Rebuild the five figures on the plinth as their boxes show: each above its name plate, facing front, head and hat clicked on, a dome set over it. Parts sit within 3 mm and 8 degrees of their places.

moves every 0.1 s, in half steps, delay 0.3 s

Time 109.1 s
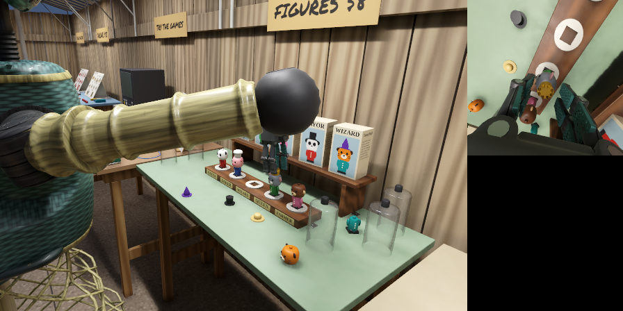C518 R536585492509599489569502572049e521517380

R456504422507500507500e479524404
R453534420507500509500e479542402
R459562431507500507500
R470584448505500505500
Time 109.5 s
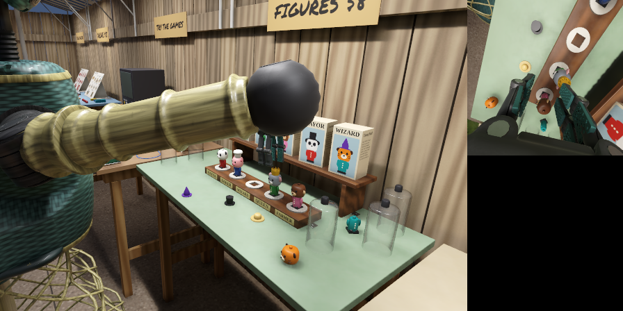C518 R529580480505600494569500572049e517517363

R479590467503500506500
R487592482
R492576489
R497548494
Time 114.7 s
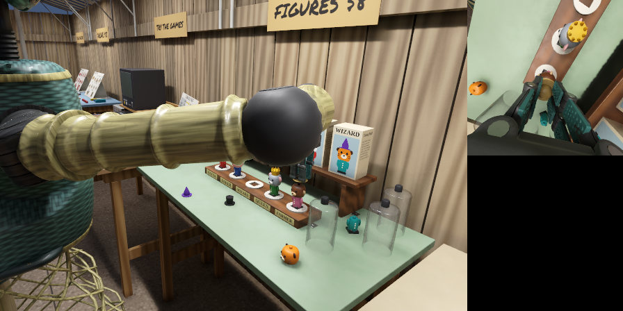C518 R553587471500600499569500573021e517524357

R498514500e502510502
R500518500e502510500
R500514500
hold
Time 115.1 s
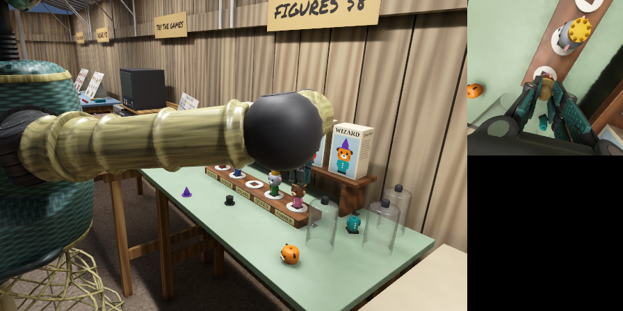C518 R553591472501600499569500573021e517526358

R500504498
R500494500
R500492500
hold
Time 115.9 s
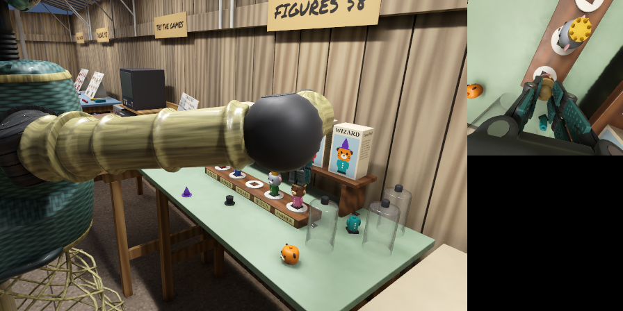C518 R553590472500600499569500573021e517525358

R498504500
R498508500
R500506500
hold
hold
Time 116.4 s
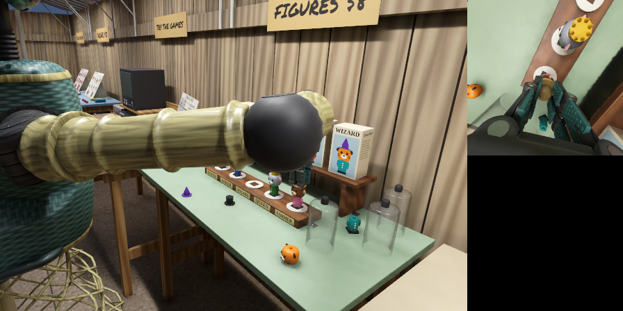C518 R553591472501600499569500573021e517526357

hold
hold
R498504502500500500523
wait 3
R500490500
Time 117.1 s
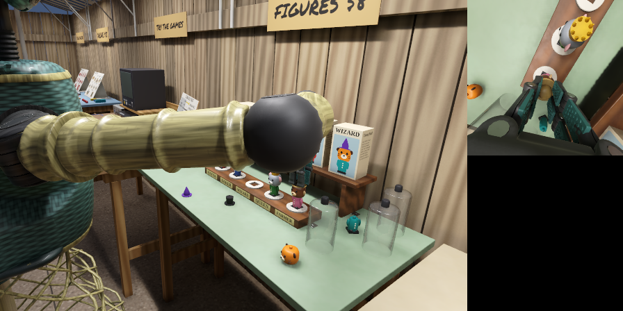C518 R553592472500600499569500573039e517526357

R500476500
R507462493
R521448479
R542450459
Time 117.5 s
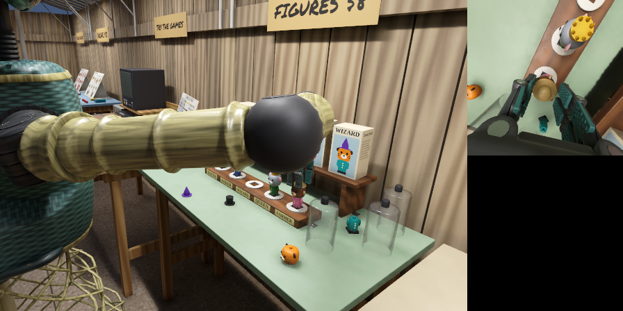C518 R553590472500600499569500573044e517525357

R564468442
R574486432
R578490427e489510471
R576488430e492514477
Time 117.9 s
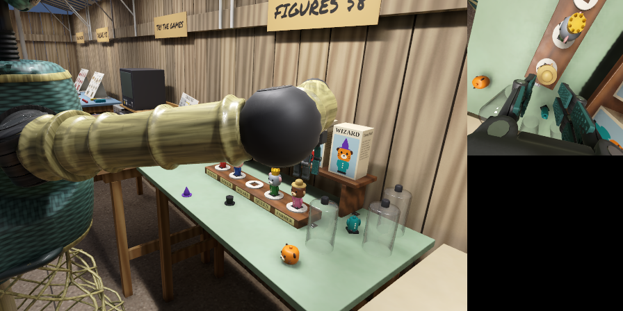C518 R562580463500600500569500573044e515523353

R578486427
R578490429
R578490427
R572494432
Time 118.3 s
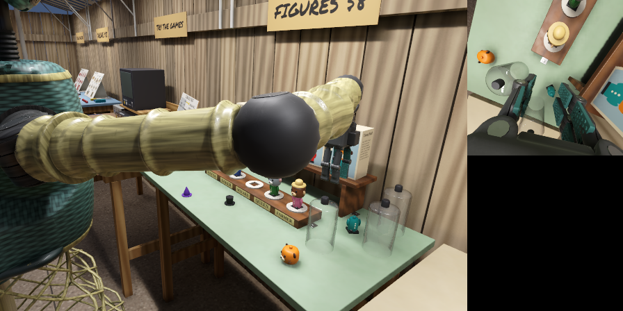C518 R578578449500600500569500573044e513525347

R567500439
R551508454
R530516473
R512514488
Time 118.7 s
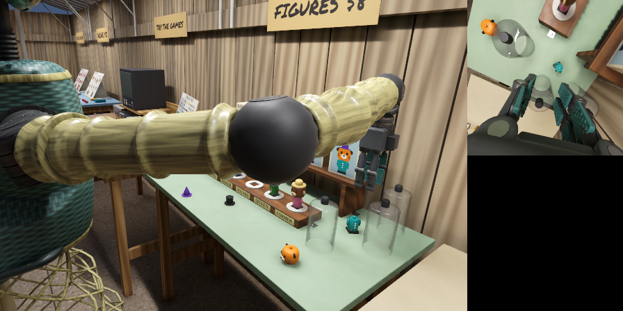C518 R595577434499600500569500573044e512525346

hold
hold
hold
hold
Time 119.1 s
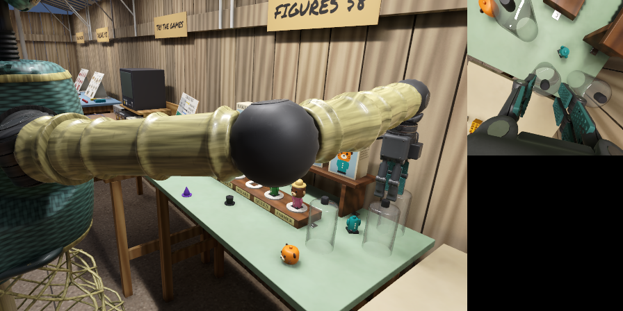C518 R601580428500600500569500573044e513526346

hold
R496508503500500500496
R495518505
R494524503
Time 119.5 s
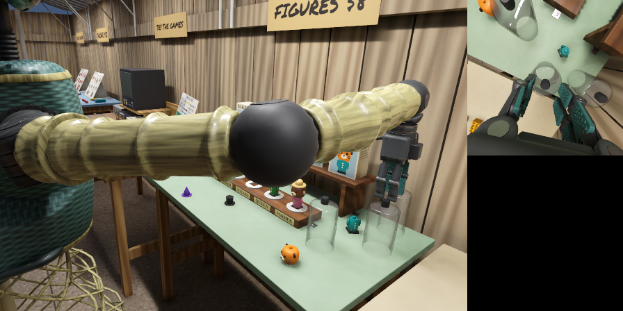C518 R601580428500600500569500573044e513526346

R496526503
R498524502
R498516502
R498508500
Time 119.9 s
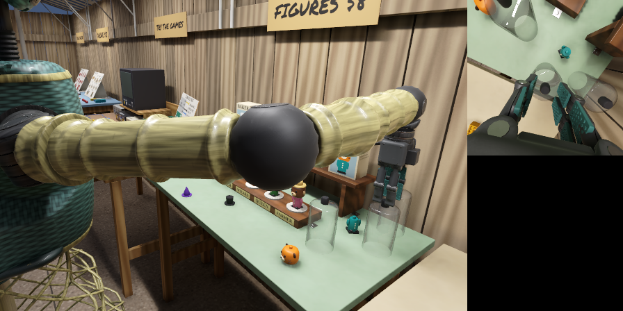C518 R600585428500600500569500573040e513528346

R498500500500500498500
hold
hold
R498500502500500500468
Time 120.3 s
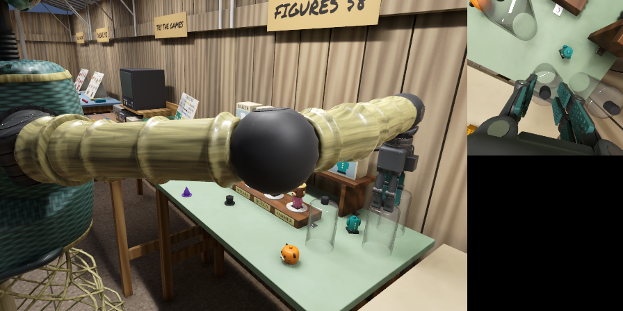C518 R600587428501600499569500573040e513528346

hold
R500498500
hold
R498496500
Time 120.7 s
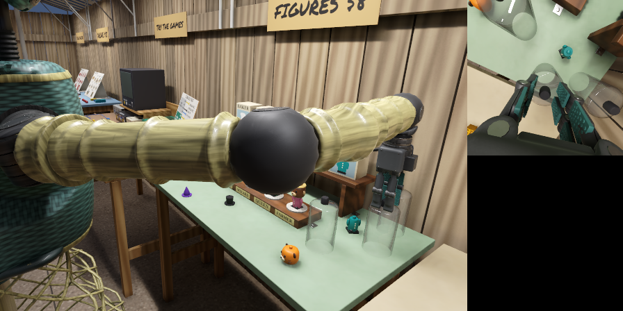C518 R600587429501600499569500573016e513528346

R498486502
R496470503
R489448510e498490500
R480430517
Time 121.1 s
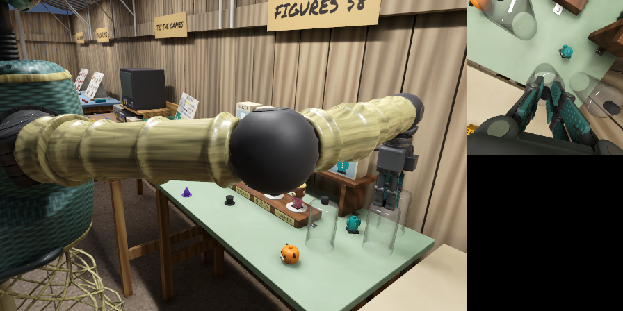C518 R600586428501600499569500573016e513528346

R461426536
R443430553
R435438561
R433440563
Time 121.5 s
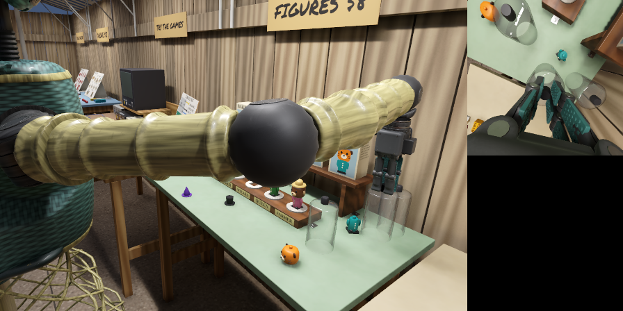C518 R594571434501600500569499573016e512524346

R433440563
R433442563
R431442563e504476524
R431444563e506478527
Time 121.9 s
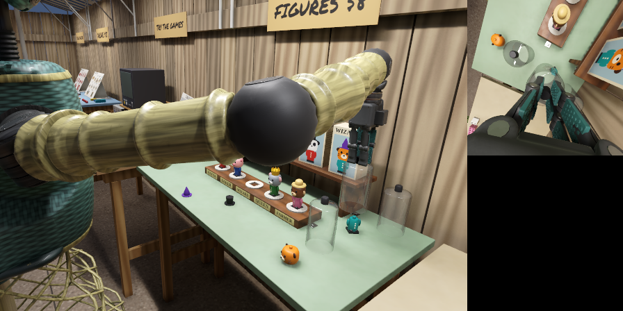C518 R581560446501600499569500573016e512518349

R430462568
R426486570
R433520561
R447542549500500502500
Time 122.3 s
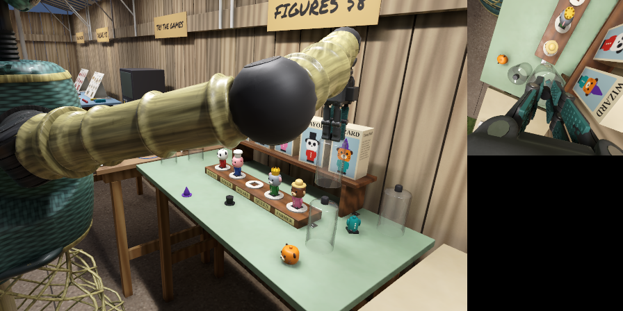C518 R564548462502600499569500573016e513512354

R468544531
R482532517
R491516507
hold
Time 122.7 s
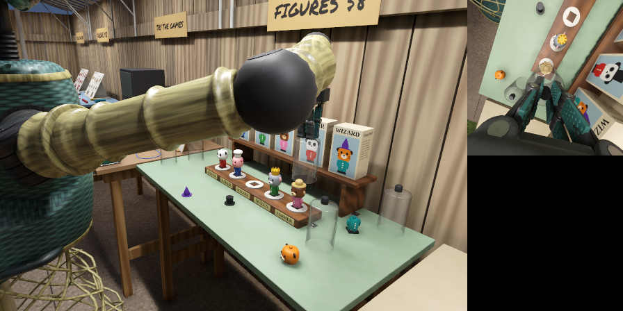C518 R554555470501600499569500573016e514512358

hold
hold
hold
R498510502
R497524505
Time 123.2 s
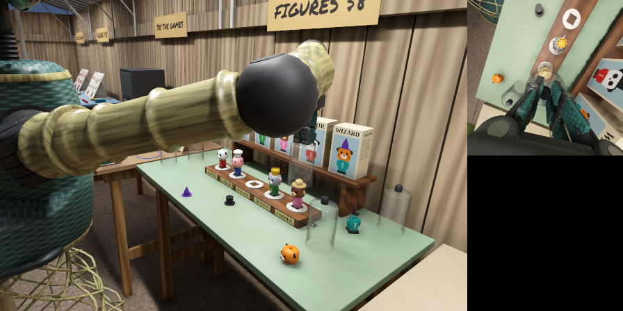C518 R553557471501600499569500573016e514513358

R497542505
R498556502
R498560500e505530495
R498554502
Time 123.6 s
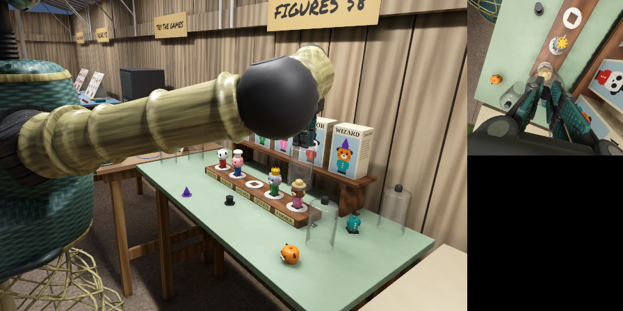C518 R553563472501600499569500573016e515514358

R498546502
R498532500
R498522500
R498514500
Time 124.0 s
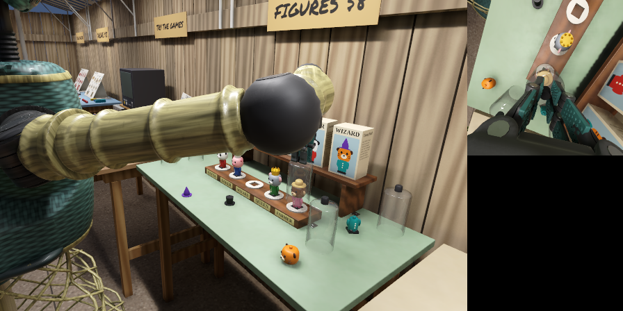C518 R553576472501600499569500573016e516519358

R498512500
R498510500
hold
hold
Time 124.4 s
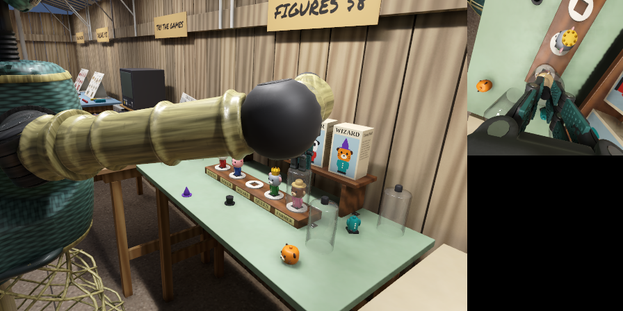C518 R553580472501600499569500573016e516521358

R500502502500500500534
hold
hold
hold
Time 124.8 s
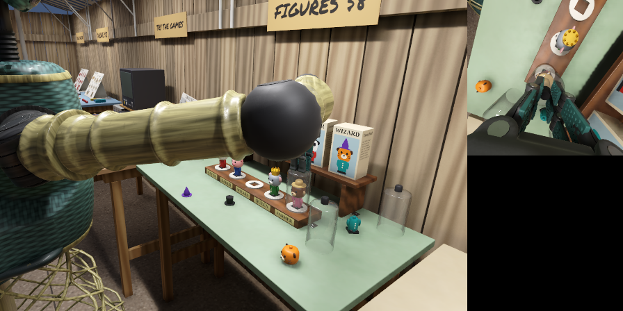C518 R553580472501600499569500573019e516521358

hold
R498500500
R500492500
R502480500
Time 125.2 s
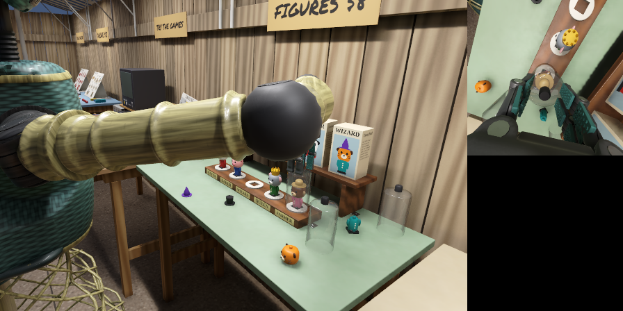C518 R553580472501600499569500573050e516521358

R511462492500496500500
R528444482502490500500
R550448470504484499500
R571470459504476497500
R580504453504474497500
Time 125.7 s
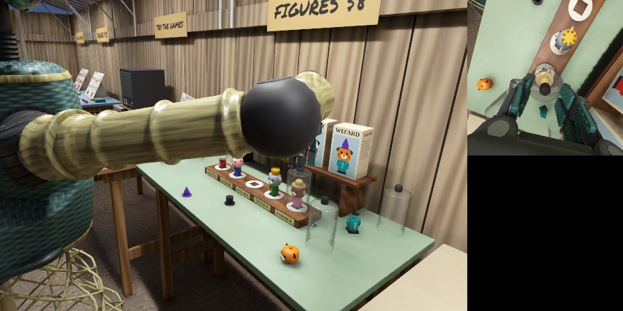C518 R556572470501600500566500575050e515519356

R576538454504476497500e499532480
R570558457504476497500
R569568459504478497500
R567570459503478495500
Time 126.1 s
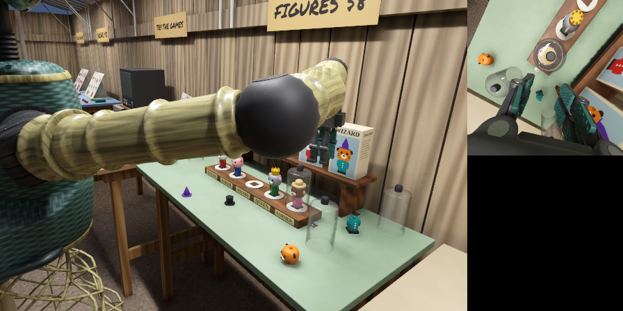C518 R572572460501600504551496586050e515522353

R563574462503478495500
R550578470503484495500
R530584483502492498500
R509574493502496498500
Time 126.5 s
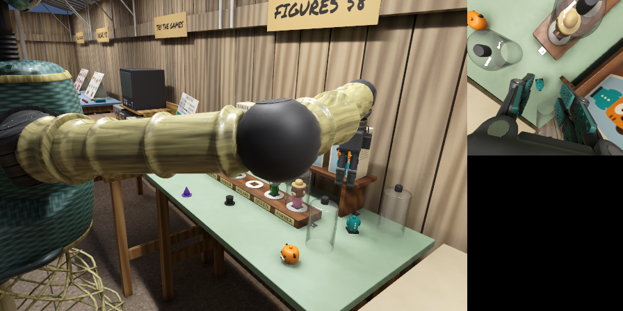C518 R586585452502600506538493592050e515529351

R500550500
R498524500
hold
R498502500
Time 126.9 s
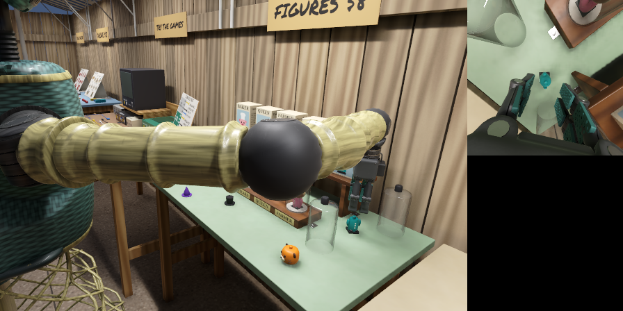C518 R592602449502600508531491595050e516534350

hold
hold
hold
R499510504
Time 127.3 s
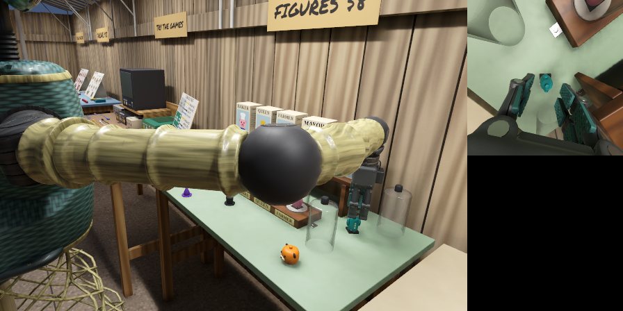C518 R591604449503600508532491594050e516535350

R497522507
R497532509
R499534506e505520505
R498530502
R500520502
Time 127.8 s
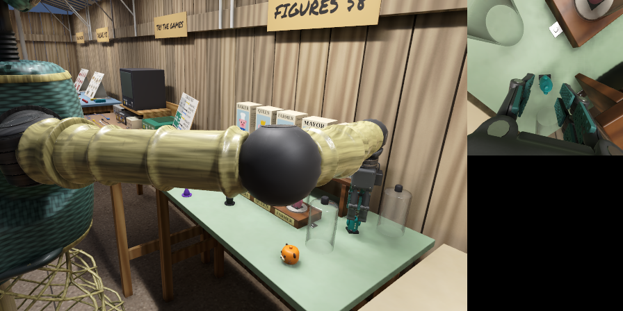C518 R591607450502600508531491595050e516536351

R498508502
R498502502
hold
hold
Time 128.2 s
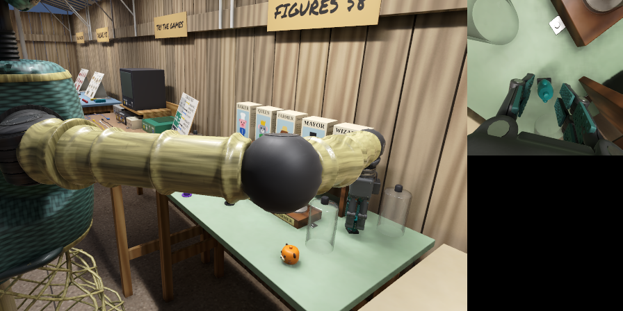C518 R591613450502600508532491595050e517539352

R498498500500500500466
hold
hold
hold
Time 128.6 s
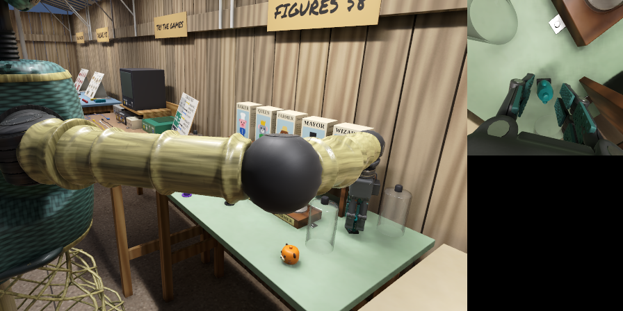C518 R591613450503600508532491594050e517539351

hold
hold
R500492500
R500482498
R498464498
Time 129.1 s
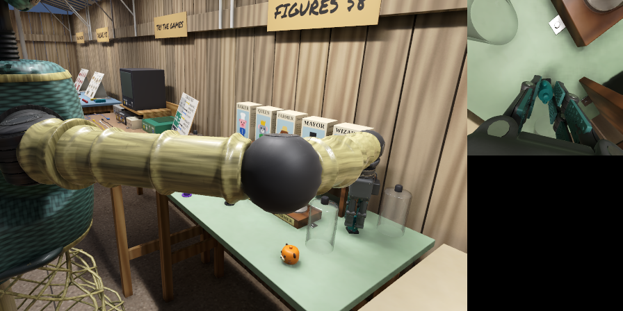C518 R591613450503600508532491594026e517539351

R497448496
R498444498
R498456500
R495452505498502500500
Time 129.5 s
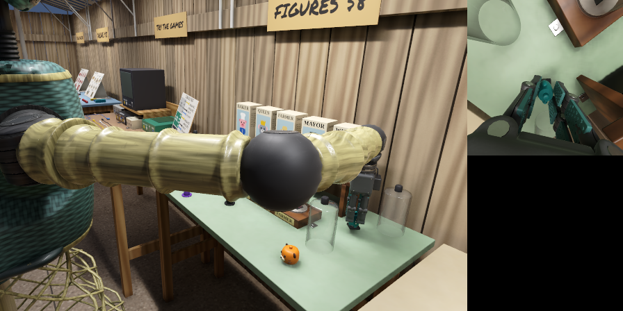C518 R591604449503600509532491594026e516536350

R490430512500504500500
R475414524500508500500
R459414539498514502500
R449418548496520503500
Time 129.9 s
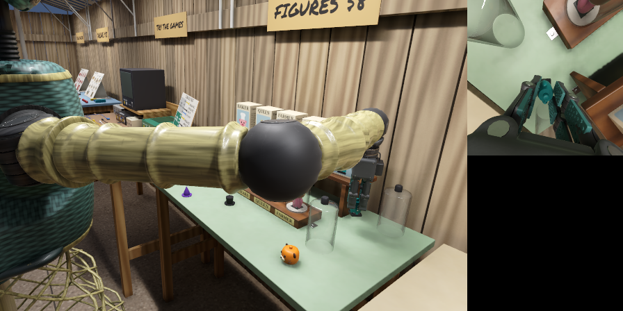C518 R590594450503600508533491594026e515531350

R447422553498520502500e503470522
R442426558499522504500e504472526
R435436563499524504500e505468530
R430452570498526502500e508470537
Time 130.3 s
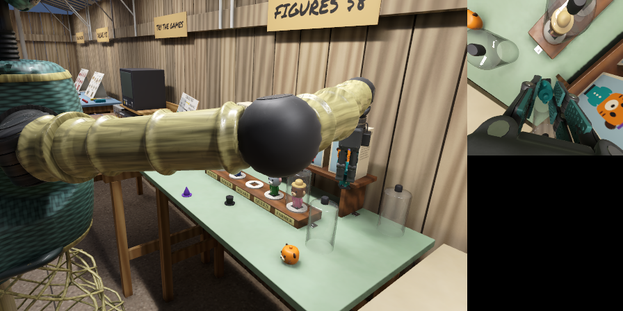C518 R579574461503600507547492588026e515524353

R426466572498528502500
R424484572499530504500
R424502572499530504500
R423516575499528504500
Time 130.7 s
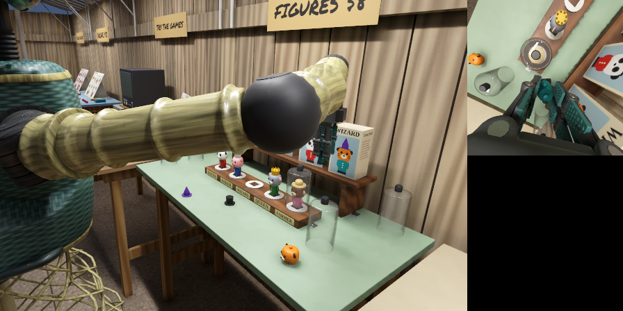C518 R565565474503600505562494578026e517517361

R425526574498528502500
R424532572498530502500e513496555
R424534572498530502500e513500557
R426536572498528502500
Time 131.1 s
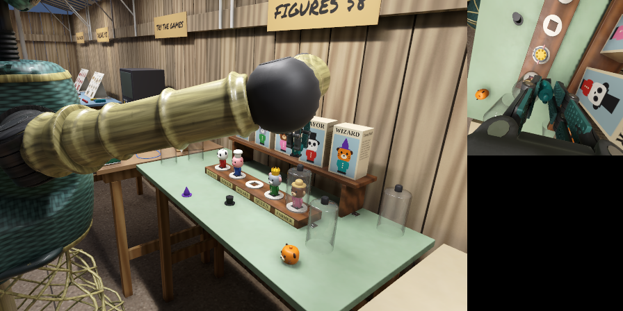C518 R548568490502600503578497562026e519513372

R426538572498528502500
R431550563500526502500
R447568551500520502500
R465584534500514502500
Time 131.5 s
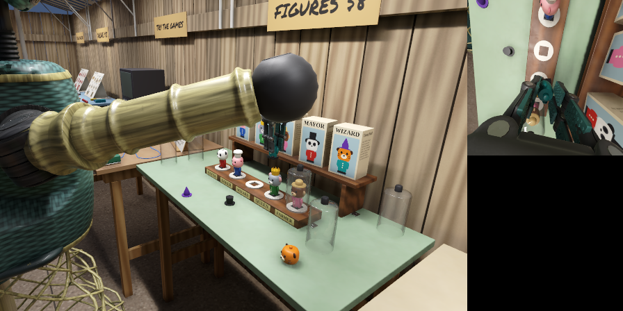C518 R529577508501600500591499540026e521512386

R479590521500508500500
R487576510500504500500e510538515
R494552503
R500528500
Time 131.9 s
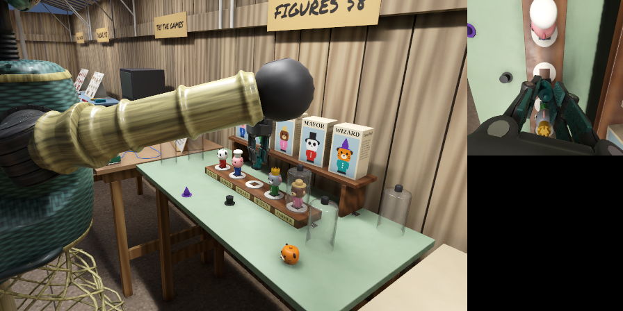C518 R522595515500600499595500532026e523516396

hold
R500500500
hold
hold
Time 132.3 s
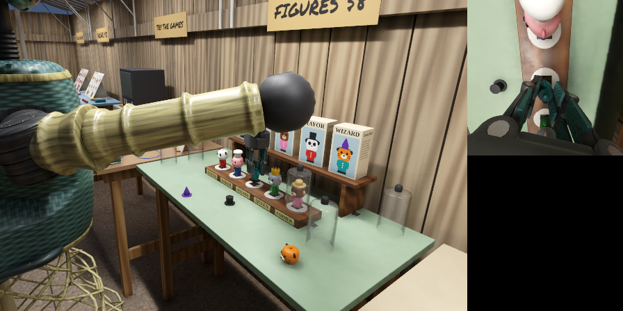C518 R522601515500600500595500531026e524521397

hold
R496508503499500494500
R495516505498500490500
R495516507499500492500
R496514503
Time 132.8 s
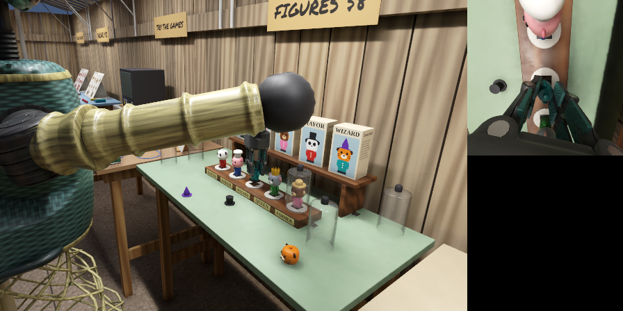C518 R522602515503600499595498531026e524521397

R498514500
R500512500
R498510500498500500500
hold
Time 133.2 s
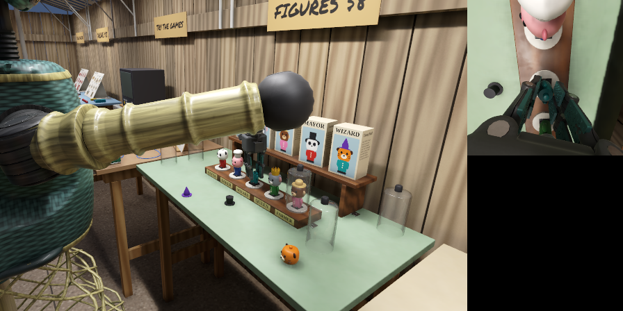C518 R522605516505600499595495531026e524521399

hold
R500502498500500500540
R500502498500500500540
R498500500498500502540
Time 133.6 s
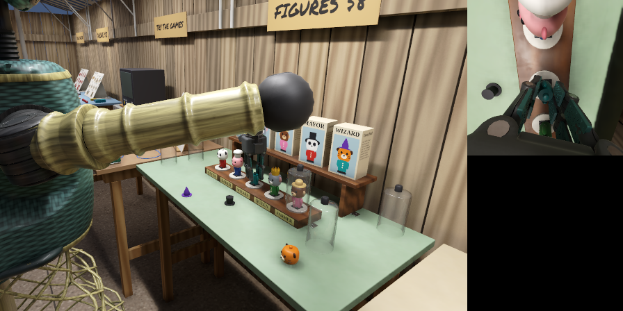C518 R521606516505600499595495531026e524521399

R498498502498500502530
R500498500500500500500
R500500500
R500498500
